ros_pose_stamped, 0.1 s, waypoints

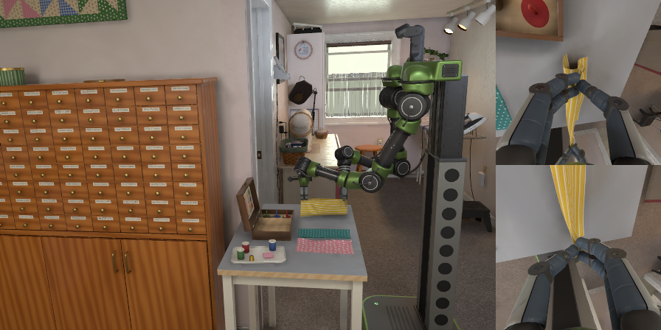R 343 -80 911, -1 -23 -97, -1 -97 23, 0, tips 0 -7 146, 12 5 147, -12 5 147. L 550 -78 910, -1 -22 -98, -1 -98 22, 0, tips 0 6 145, 12 -5 147, -12 -4 147. Base. Camera 489 2031 1595, 16 -96 -23, -99 -16 -4
right_pose: {position: {x: 0.3427, y: -0.0805, z: 0.9110}, orientation: {x: 0.993, y: -0.004, z: -0.005, w: 0.114}}
right_gripper: {position: 0.0000}
right_thumb: {thumb_x: 0.0000, thumb_y: -0.0071, thumb_z: 0.1461}
right_index: {index_x: 0.0115, index_y: 0.0049, index_z: 0.1471}
right_middle: {middle_x: -0.0115, middle_y: 0.0050, middle_z: 0.1468}
left_pose: {position: {x: 0.5495, y: -0.0781, z: 0.9104}, orientation: {x: 0.994, y: -0.006, z: -0.004, w: 0.111}}
left_gripper: {position: 0.0000}
left_thumb: {thumb_x: 0.0000, thumb_y: 0.0061, thumb_z: 0.1454}
left_index: {index_x: 0.0115, index_y: -0.0054, index_z: 0.1466}
left_middle: {middle_x: -0.0115, middle_y: -0.0043, middle_z: 0.1468}
base: {forward: 0.0000, left: 0.0000, turn_left: 0.000}

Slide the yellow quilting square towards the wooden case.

right_pose: {position: {x: 0.3426, y: 0.0045, z: 0.8389}, orientation: {x: 0.955, y: -0.003, z: -0.002, w: 0.296}}
right_gripper: {position: 0.0003}
right_thumb: {thumb_x: 0.0000, thumb_y: 0.0105, thumb_z: 0.1375}
right_index: {index_x: 0.0115, index_y: -0.0079, index_z: 0.1414}
right_middle: {middle_x: -0.0115, middle_y: -0.0083, middle_z: 0.1404}
left_pose: {position: {x: 0.5511, y: 0.0058, z: 0.8392}, orientation: {x: 0.955, y: -0.004, z: -0.002, w: 0.297}}
left_gripper: {position: 0.0003}
left_thumb: {thumb_x: 0.0000, thumb_y: -0.0093, thumb_z: 0.1376}
left_index: {index_x: 0.0115, index_y: 0.0062, index_z: 0.1412}
left_middle: {middle_x: -0.0115, middle_y: 0.0079, middle_z: 0.1412}
base: {forward: 0.0000, left: -0.0006, turn_left: 0.000}
